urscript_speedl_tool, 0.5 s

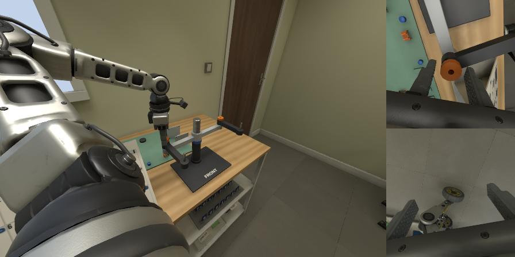R 336 503 -465, 0 100 0, -42 0 -91, 110. L -114 290 424, 0 100 0, 16 0 -99, 46. Base. Head 55 30. Camera 1295, 0 50 87, 100 0 0

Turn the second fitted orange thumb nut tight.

speedl(in_tool([0.000, 0.000, 0.000, 0.00, 0.00, 0.00]), a=5) # right
rq_move(0) # right
speedl(in_tool([0.000, 0.000, -0.001, 0.00, 0.00, 1.24]), a=5) # left
rq_move(195) # left
set_base([0.000, 0.000, 0.000])
set_head([0.00, 0.00])
